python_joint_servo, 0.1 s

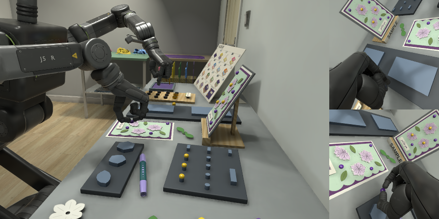R joints 100 66 -88 120 78 -57 21, 480 -206 68, 0 0 -100, 80 60 0, 1, tips 17 34 107, 19 56 108, 7 45 63, -11 43 56, -22 42 51. L joints 135 47 -124 115 88 -42 35, 503 137 114, 0 0 -100, -82 57 0, 0, tips 21 -44 80, 18 -46 124, 7 -44 75, -10 -40 66, -22 -39 60. Torso joints 182. Base. Camera 644 -815 325, -11 94 -32, 99 13 3
right.servo_j([1.746, 1.146, -1.544, 2.093, 1.369, -0.987, 0.363])
right.gripper.move(0.001)
right.move_thumb(0.017, 0.034, 0.107)
right.move_index(0.019, 0.056, 0.108)
right.move_middle(0.007, 0.045, 0.063)
right.move_ring(-0.011, 0.043, 0.056)
right.move_little(-0.022, 0.042, 0.051)
left.servo_j([2.364, 0.820, -2.168, 2.015, 1.537, -0.730, 0.618])
left.gripper.move(0.000)
left.move_thumb(0.021, -0.044, 0.080)
left.move_index(0.018, -0.046, 0.124)
left.move_middle(0.007, -0.044, 0.075)
left.move_ring(-0.010, -0.040, 0.066)
left.move_little(-0.022, -0.039, 0.060)
torso.move(0.182)
base.move(0.000, 0.000, 0.000)

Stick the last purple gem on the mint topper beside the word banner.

right.servo_j([1.740, 1.129, -1.559, 2.212, 1.344, -0.973, 0.390])
right.gripper.move(0.000)
right.move_thumb(0.018, 0.041, 0.103)
right.move_index(0.020, 0.050, 0.105)
right.move_little(-0.021, 0.042, 0.051)
left.servo_j([2.367, 0.820, -2.167, 2.015, 1.539, -0.731, 0.617])
left.move_thumb(0.021, -0.045, 0.081)
left.move_index(0.017, -0.048, 0.124)
left.move_little(-0.022, -0.038, 0.060)
torso.move(0.180)
